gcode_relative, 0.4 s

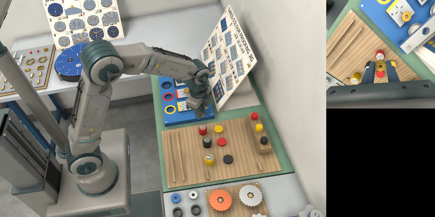R 490 165 120, 0 0 -100, 65 76 0, 25. Base. Camera 400 -576 1037, -4 66 -75, 99 -10 -14

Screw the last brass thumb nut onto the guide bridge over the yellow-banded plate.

G91 G1 X20.3 Y61.8 Z-4.2 A0.2 B-0.2 C20.1 S0.2
